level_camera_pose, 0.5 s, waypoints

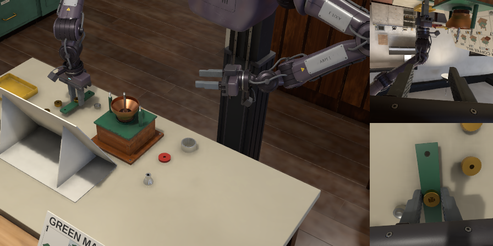R -346 1169 1542, 1 100 0, -82 1 58, 28. L 80 972 1408, -97 12 21, -21 0 -98, 53. Base. Camera 1200, 2 63 77, 100 -3 0
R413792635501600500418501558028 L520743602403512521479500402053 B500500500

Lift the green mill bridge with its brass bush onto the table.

R414797635500600500417500556044
